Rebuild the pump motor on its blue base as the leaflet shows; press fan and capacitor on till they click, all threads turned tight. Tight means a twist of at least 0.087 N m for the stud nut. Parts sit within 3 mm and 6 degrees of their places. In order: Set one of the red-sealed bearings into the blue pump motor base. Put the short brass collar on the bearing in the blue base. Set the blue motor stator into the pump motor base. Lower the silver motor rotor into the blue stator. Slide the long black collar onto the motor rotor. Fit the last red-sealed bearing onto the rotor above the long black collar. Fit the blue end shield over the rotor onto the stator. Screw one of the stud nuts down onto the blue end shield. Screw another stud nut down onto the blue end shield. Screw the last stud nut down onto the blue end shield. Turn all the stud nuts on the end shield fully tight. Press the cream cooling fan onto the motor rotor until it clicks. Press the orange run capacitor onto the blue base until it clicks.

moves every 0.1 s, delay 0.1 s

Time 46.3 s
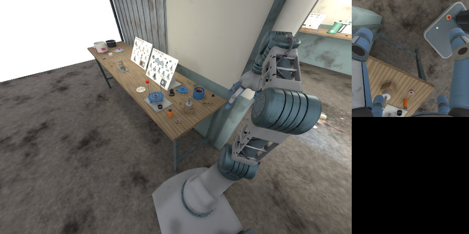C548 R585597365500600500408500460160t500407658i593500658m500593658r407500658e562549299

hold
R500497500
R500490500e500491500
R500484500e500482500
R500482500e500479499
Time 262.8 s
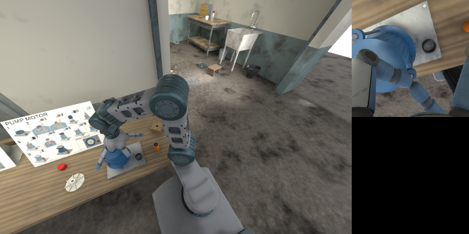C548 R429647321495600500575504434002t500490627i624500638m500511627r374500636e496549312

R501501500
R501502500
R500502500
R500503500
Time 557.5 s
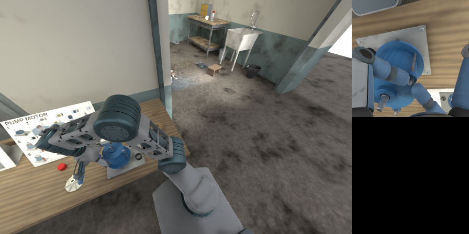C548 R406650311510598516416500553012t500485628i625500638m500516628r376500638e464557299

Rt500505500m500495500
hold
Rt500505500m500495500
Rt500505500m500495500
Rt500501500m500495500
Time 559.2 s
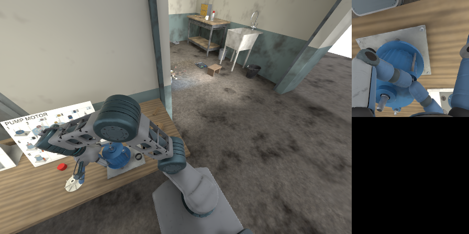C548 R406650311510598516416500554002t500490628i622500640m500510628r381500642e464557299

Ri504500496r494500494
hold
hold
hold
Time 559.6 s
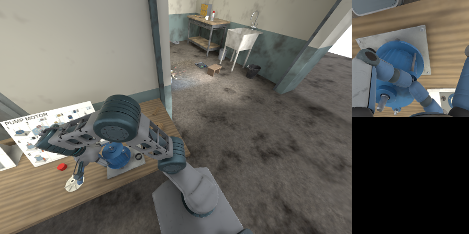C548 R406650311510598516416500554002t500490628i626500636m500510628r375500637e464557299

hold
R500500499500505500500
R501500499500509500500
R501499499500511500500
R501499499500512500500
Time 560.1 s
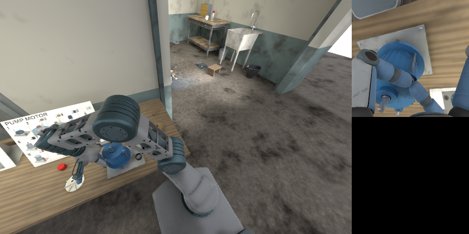C548 R406650310511598516419500559002t500490628i626500636m500511628r375500637e464557299

R501500500500512500500
R501500500500512500500
R501500500500512500500
R501500500500512500500
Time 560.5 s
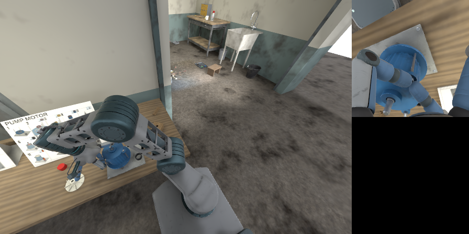C548 R406650310514598513430500571002t500490628i626500636m500511628r375500637e462557299

R501500500500512500500
R501500500500512500500
R501500500500512500500
R501500500500512500500
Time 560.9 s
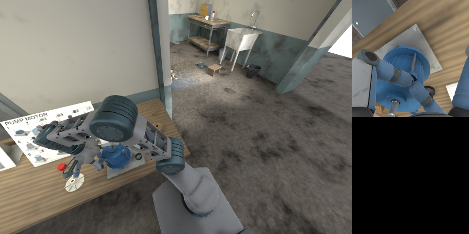C548 R406650310516598511443500582002t500490629i626500636m500511628r375500637e461558300

R501500500500513501500
R501500499500512501500
R501500499500507500500
hold
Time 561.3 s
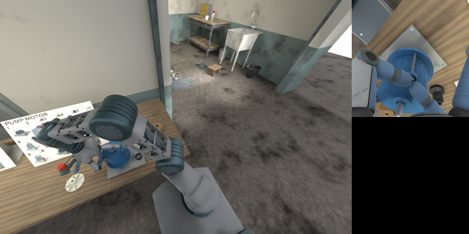C548 R406650310517598508458500591002t500490629i626500636m500511628r375500637e461558300

hold
hold
Rt500508493m500488489
Rt500503498m500496497
Rt500499500m500501500
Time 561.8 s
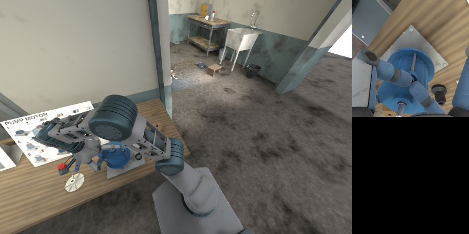C548 R406649310518598507460500591002t500490629i626500636m500511628r375500637e461558300

Rt500496500m500503500
Rt500494500m500505500
hold
R500500501t500497500
Rt500499499i499500501m500501500r500500501
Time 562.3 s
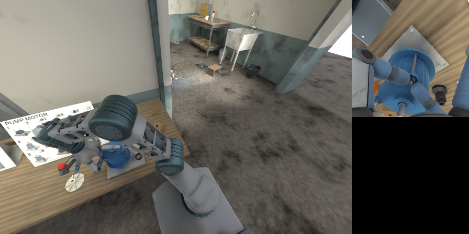C548 R406650310518598508460500591011t500485629i626500636m500515628r375500637e461558300

Rt500500499i498500502r501500501
Rm500499500
Rm500499499r501500501
hold
hold
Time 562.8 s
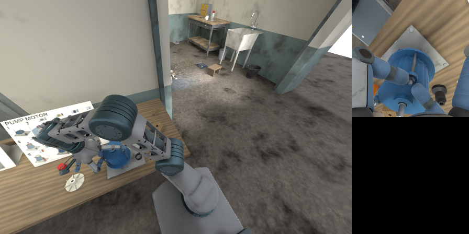C548 R406650310518598508460500591013t500484628i625500638m500516628r376500638e461558300

R500491500
R500483500500500502500
R500476500497500509500
R500475502493498514500
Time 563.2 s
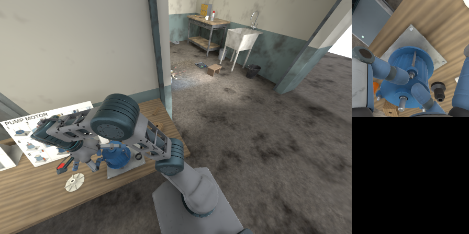C548 R406645310515599507459500591012t500484628i624500638m500515627r376500638e462557300

R502480511492485512500
R502488519494470506500
R501492524496460502500
R502493527498456501500
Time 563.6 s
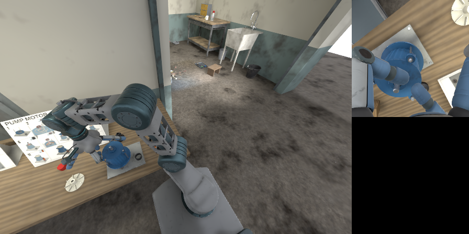C548 R406638315501600499435501576012t500484628i624500638m500515627r376500638e474553306

R503494529498455500500
R503497528498455500500
R503502527498455500500
R504507526498455501500
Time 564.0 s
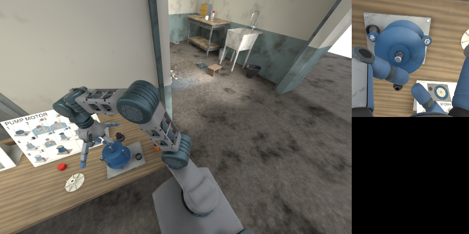C548 R407636327501600497402502520012t500484628i624500638m500515627r376500638e475554313

R504511524498457501500
R502513519498462501500
R501509510499477501500
R500503503500492501500
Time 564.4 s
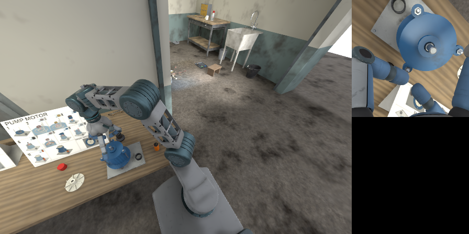C548 R408640336503600495407501463012t500484628i624500638m500515627r376500638e473557319

hold
hold
hold
R501507501495502498500
R501514501490503496500
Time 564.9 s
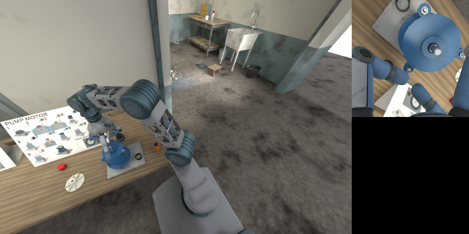C548 R408641336502600495408500461012t500484628i624500638m500515627r376500638e474558320

R501517502490503496500
R501515500493501498500
R501512499
R501511500499500500500
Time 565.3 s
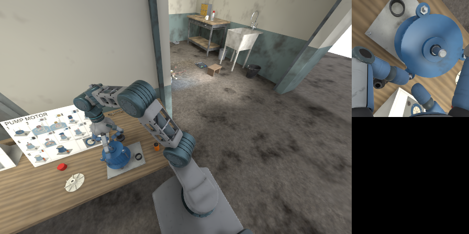C548 R408647336507598483407500464012t500484628i624500638m500515627r376500638e469562325

R500508501
hold
hold
hold
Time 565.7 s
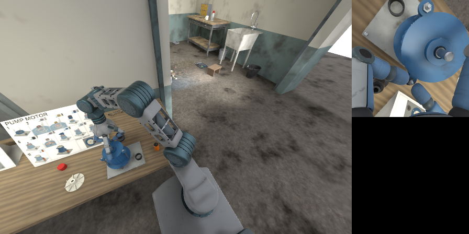C548 R408650336507598482407500464012t500484628i624500638m500515627r376500638e468563326

R501499499
hold
R501499499
hold
hold
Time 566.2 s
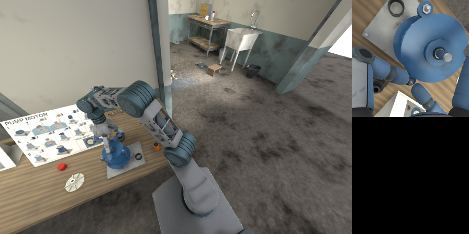C548 R409650336507598482407500464012t500484628i624500638m500515627r376500638e468562326

Rt500506499m500495500
hold
Rm500495500
Rt500505500m500501500
Rt500505501m500501500
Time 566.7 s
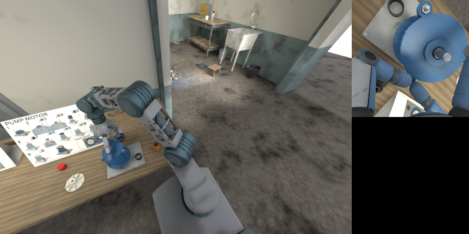C548 R409650336507598482407500464003t500490627i624500638m500511628r376500638e468562326

Rt500501498i499500501m500497497r501500501
Rt500503495i494500505m500490492r506500505
Rt500506491i493500506m500485486r507500506
Rt500508491i493500506m500485485r507500506
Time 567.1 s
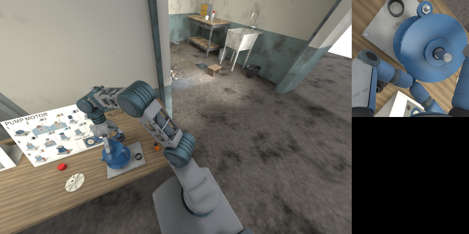C548 R409650336507598482407500464002t500491627i622500640m500512627r378500640e468562326

Ri493500505m500485486r507500505
Rt500508492i507500494r493500493
Ri507500493r492500493
Ri508500493r490500491
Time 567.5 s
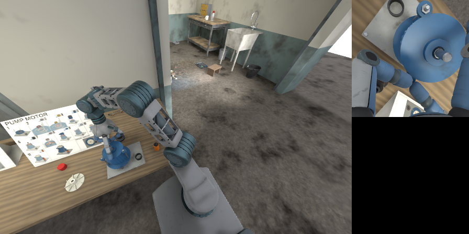C548 R409650336507598482407500464002t500491627i619500642m500511627r381500642e468562326

Ri505500495
hold
Rr499500499
hold
hold
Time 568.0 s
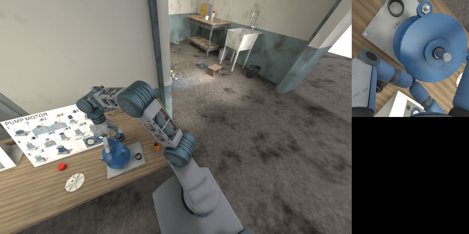C548 R409650336507598482407500464002t500491627i626500636m500511628r375500636e468562326

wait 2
R501500500500505500500
R501500500500510500500
R501500500500512500500
R501500500500512500500
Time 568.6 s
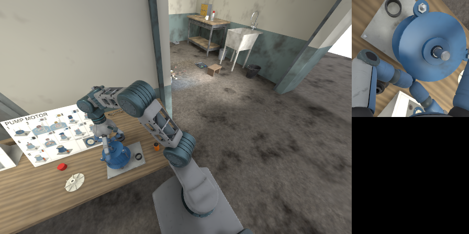C548 R409650335506598482405500470002t500491627i626500636m500511628r375500636e468562326

R501500500500512500500
R501500501500512500500
R502500501500512500500t500506494
R502501501500513500500m500485485
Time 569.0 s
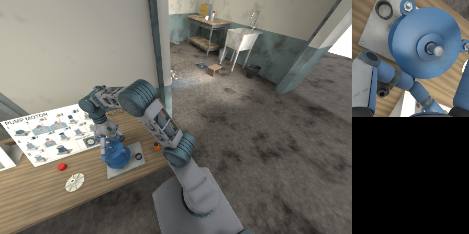C548 R408649335502598481401500486000t500492625i626500636m500511628r375500636e470561325

R502501501500513499500
R502501501500513500500m500485484
R502501501500512500500t500506495
R502501501500512500500
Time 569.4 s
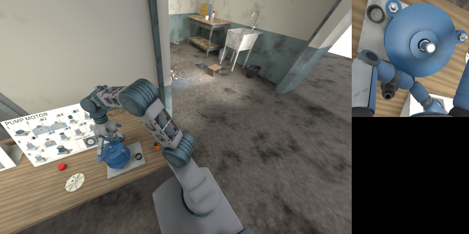C548 R408649335499598481400500503000t500492625i626500636m500511628r375500636e471559325

R502501501500513499500
R502501501499512499500
R502501501499508500500m500484483
hold
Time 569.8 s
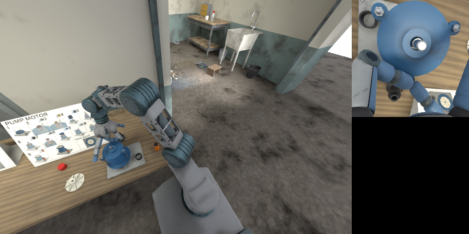C548 R408649335496598481402500519000t500492625i626500636m500511629r375500636e472559324

hold
Rt500504496m500488487
Rt500501499m500495496r499500500
Rt500499500m500501500r501500500
Rt500497500m500504500r501500500
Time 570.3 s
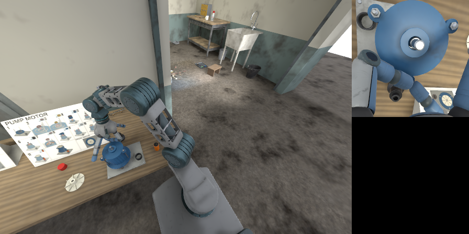C548 R408649335495598481402500522000t500492625i626500636m500511629r374500636e472558324

Rt500495500m500505500
R501500501
hold
Rt500498501i499500501m500500499r498500499
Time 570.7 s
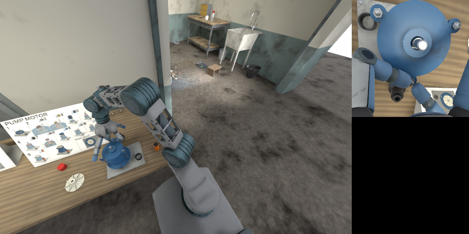C548 R408650336496598481403500522010t500487625i626500636m500516629r379500639e472558324

Rt500498502i499500502r499500500
Rt500498502r500500501
Rr499500500
Ri499500501
hold
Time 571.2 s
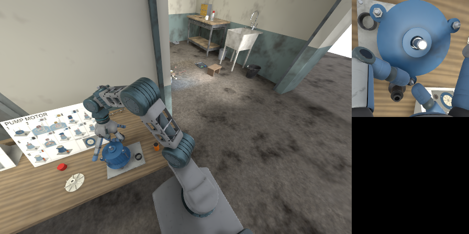C548 R408650336496598481403500522012t500485627i625500637m500516628r376500638e472558324

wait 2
R500500500500498500500
R500500500501489501500
R501500500501479502500
R501500500501474502500
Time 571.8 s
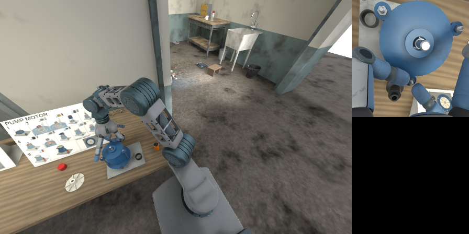C548 R408650336497598481401499512012t500485627i625500638m500516628r376500638e472559324

R500500500500473501500
R500500500500473499500
R500500500500475497500
R500500500500484498500
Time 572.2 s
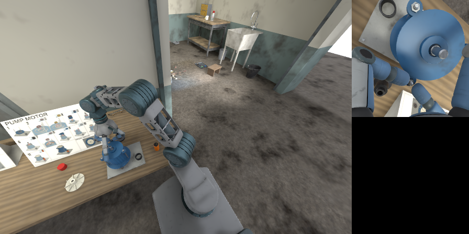C548 R409650336504598482404498473012t500485627i625500638m500516628r376500638e470561325

hold
R500500500
hold
hold
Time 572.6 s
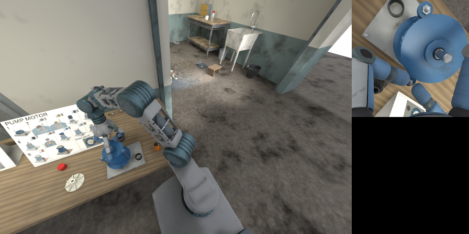C548 R409650336507598482407500464012t500485627i625500638m500516628r376500638e468562326

hold
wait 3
Rt500505500m500495499
hold
Rt500505500m500495500
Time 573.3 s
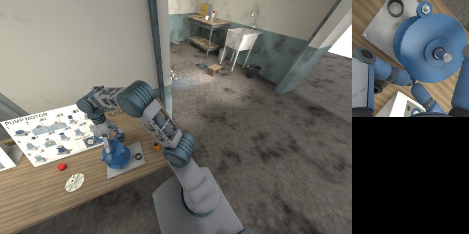C548 R409650336507598482407500464008t500487627i625500638m500514627r376500638e468562326

Rt500505500m500495500
Rt500501500m500500499
Rt500503496i498500502m500495494r502500501
Rt500506492i495500505m500489488r505500504
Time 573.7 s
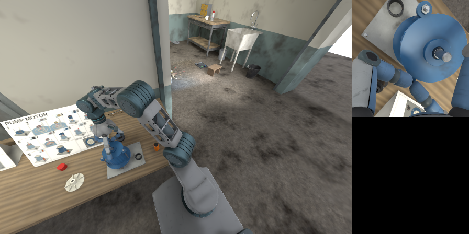C548 R409650336507598482407500464002t500491628i625500638m500512628r376500638e468562326

Rt500508491i493500506m500486486r507500506
Ri493500506r507500505
Ri493500505m500486486r507500505
Ri493500505r507500505
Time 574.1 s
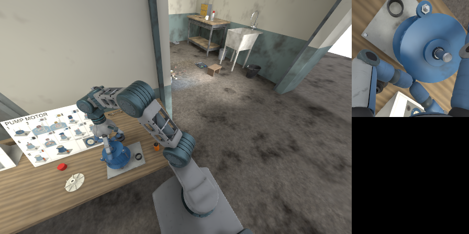C548 R409650335507598482407500464002t500491627i618500644m500512627r384500644e468562326

Ri493500505r507500505
Ri493500505r507500505
Rt500508492i507500495r492500494
Rr488500491
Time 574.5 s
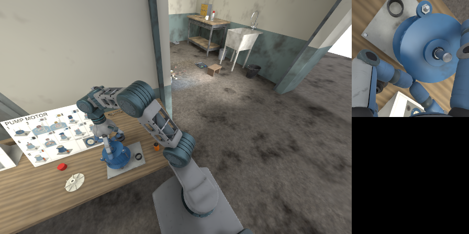C548 R409650335507598482407500464002t500491627i610500650m500512627r391500650e468562326

Ri507500495
Ri505500496r490500492
Ri504500496r493500494
Ri504500496
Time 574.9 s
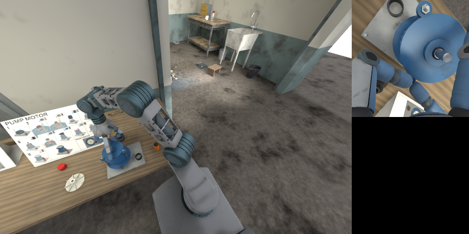C548 R409650335507598482407500464002t500491627i619500643m500512627r377500639e468562326

Ri504500496r497500497
hold
hold
hold
R501500500500505500500
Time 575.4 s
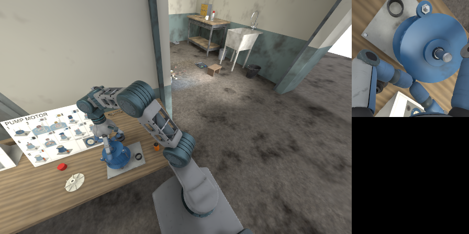C548 R409650335507598482407500464002t500491627i623500639m500512627r373500635e468562326

R501500500500509500500
R501500501500511500500
R501500501500512500500
R501500501500513500500e505499502
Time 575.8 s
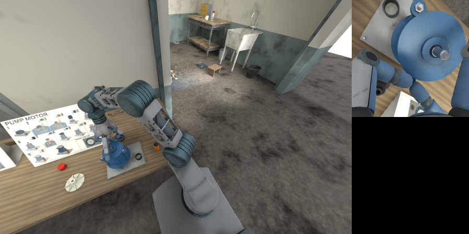C548 R409650336505598481404500473002t500491627i623500639m500512627r373500635e468561325

R501500501500513500500
R501500501500512500500
R501500501500512499500
R501500501500513500500
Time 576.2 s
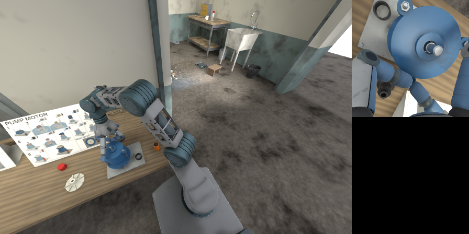C548 R408650335501598481400500490002t500491627i623500639m500512628r373500635e470561326

R501500501500513500500
R501500501500512500500
R502501501500512500500i504500496r498500498
R502501501500513500500
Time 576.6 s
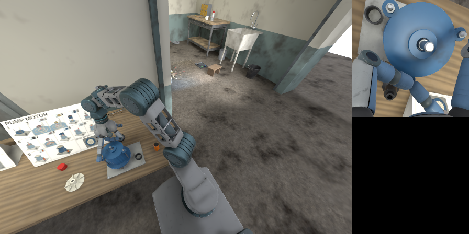C548 R408650335498598481400500507000t500492625i623500639m500512628r373500635e471560325

R502501501499512499500i504500496
R502501501499508499500i503500497
R502501501500503500500
hold
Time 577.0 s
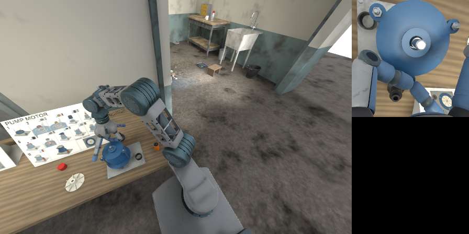C548 R408650335496598481402500522000t500492625i628500635m500512628r371500633e472559325

Ri501500499
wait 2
Rt500505495m500488487
Rt500502498m500494495
Rt500499500m500501500
Rt500497500m500503500
Rt500495500m500505500
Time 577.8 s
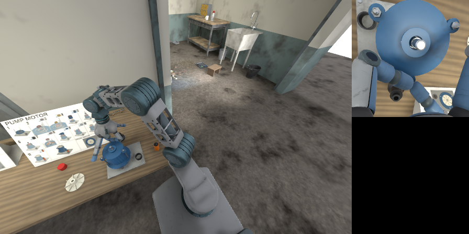C548 R408650336495598482402499522001t500492625i629500633m500512628r371500633e473559324

R501500500
hold
Rt500497501i498500502m500500499r502500502
Rt500498502i497500503r503500503
Rt500498502i496500504r504500504
hold
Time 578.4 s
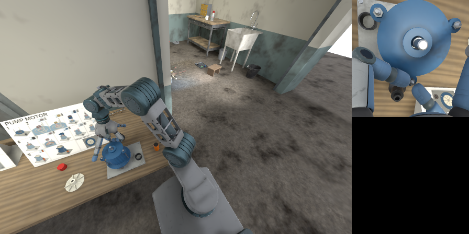C548 R408650336496598482403500522011t500486626i627500635m500516628r373500635e473559324

Rt500499501
hold
hold
R500491500
R500482500502500499500
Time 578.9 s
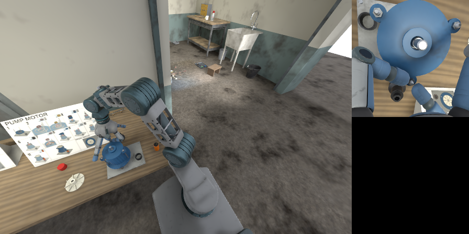C548 R408649336496598481402500522012t500485627i625500637m500516627r375500638e473559324

R500475500510501497500
R503472496518504496500
R517476485514519497500
R532484476506536499500
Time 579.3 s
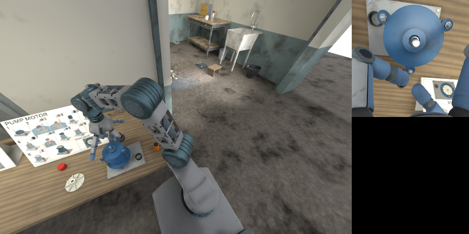C548 R410639335498600497404499527012t500485627i625500637m500516627r375500638e476555318

R540493474501545501500
R539500473499545502500
R532509477499538502500
R524514484499529501500
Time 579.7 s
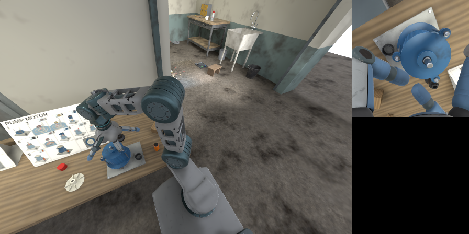C548 R425637324495600501438497578012t500485627i625500637m500516627r375500638e493549309

R512511492499517500500
R504504497499506500500
hold
hold
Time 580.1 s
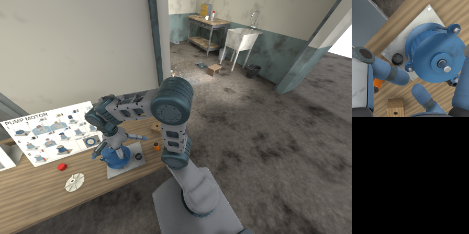C548 R430641321495600501456497590012t500485627i625500637m500516627r375500638e499549307

hold
R499507500496493505500
R499513499492487509500
R500515500492488508500
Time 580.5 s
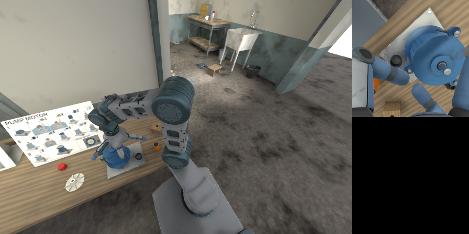C548 R429643321491600497450498587012t500485627i625500637m500516627r375500638e499548308

R499515500495492506500
R499514499497496503500
R500511500
R500506500
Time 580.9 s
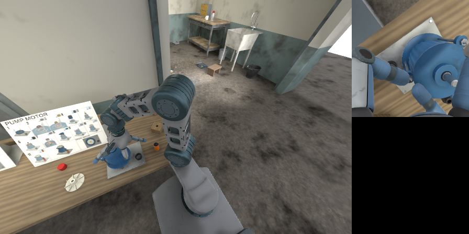C548 R429649321485598489442500581012t500485627i625500637m500516627r375500638e499549311

hold
hold
R501500500
hold
R500501500500505500500
